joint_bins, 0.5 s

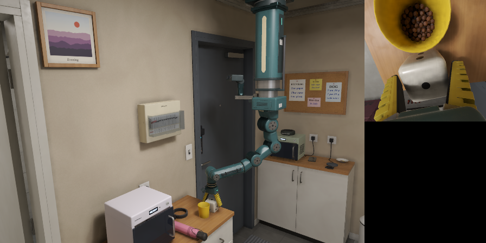R joints -56 -14 62 33 0 -81 -41, 263 286 44, 0 0 -100, 99 12 0, 92. Torso joints 567. Base. Camera -684 1614 902, 66 -73 -16, -75 -66 -4

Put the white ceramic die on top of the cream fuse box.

128 129 128 128 128 127 128 213 128 128 128 128
